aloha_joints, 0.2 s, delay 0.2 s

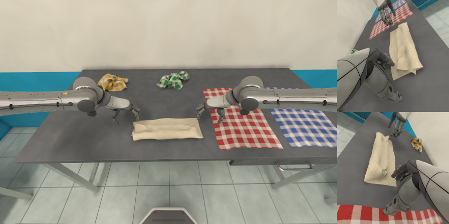R joints 67 73 -84 123 84 -35 -6, 553 -202 865, -2 -2 -100, 35 94 -2, 85, tips 10 1 134, 25 102 135, 7 102 135, -12 102 132. L joints 63 73 -79 124 82 -38 -5, 545 205 864, -3 2 -100, -36 93 3, 81, tips 11 -3 134, 25 -100 136, 7 -99 135, -12 -100 132. Torso joints 691. Base. Head 0 48. Camera 134 1 1388, 67 0 -75, 0 -100 0
[1.103, 1.273, -1.380, 2.161, 1.437, -0.659, -0.094, 0.78, 0.011, -0.003, 0.134, 0.025, -0.100, 0.136, 0.007, -0.099, 0.135, -0.012, -0.100, 0.132, 1.172, 1.270, -1.460, 2.142, 1.463, -0.608, -0.113, 0.82, 0.010, 0.001, 0.134, 0.025, 0.102, 0.135, 0.007, 0.102, 0.135, -0.012, 0.102, 0.132, 0.691, 0.000, 0.000, 0.000, 0.001, 0.838]

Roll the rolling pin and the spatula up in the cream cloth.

[1.142, 1.274, -1.358, 2.067, 1.809, -0.731, -0.620, 0.93, 0.009, 0.006, 0.134, 0.025, -0.109, 0.136, 0.007, -0.109, 0.135, -0.012, -0.109, 0.131, 1.184, 1.268, -1.406, 2.047, 1.847, -0.703, -0.658, 0.96, 0.009, -0.008, 0.134, 0.025, 0.110, 0.135, 0.007, 0.110, 0.135, -0.012, 0.111, 0.132, 0.690, 0.000, 0.000, 0.000, -0.001, 0.837]
